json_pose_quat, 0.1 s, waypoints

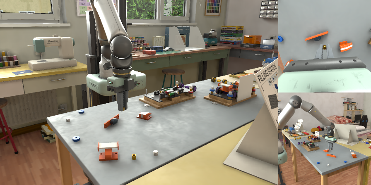R 527 -223 65, 0 0 -100, -26 97 0, 11. Camera 1189 -623 373, -77 56 -31, 58 81 0
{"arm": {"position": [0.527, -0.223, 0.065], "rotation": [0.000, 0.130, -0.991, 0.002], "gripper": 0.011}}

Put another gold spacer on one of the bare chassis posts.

{"arm": {"position": [0.522, -0.195, 0.068], "rotation": [-0.002, 0.133, -0.991, -0.001], "gripper": 0.000}}
